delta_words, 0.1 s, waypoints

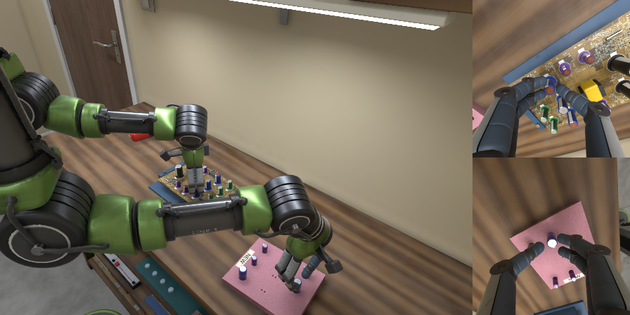R 135 574 412, -5 100 -3, -86 -5 -51, 20, tips 0 -19 145, 12 17 146, -12 18 146. L -111 568 699, 1 100 -5, -17 5 98, 14, tips 0 17 145, 12 -15 146, -12 -15 147. Base. Camera 1415, 0 56 83, 100 -1 0

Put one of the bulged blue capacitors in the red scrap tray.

R down 6 tipaway 0 open 1t500500500i500500500m500500500 L right 0 tipaway 0 close 8t500497500i500505500m500505500 B500500500
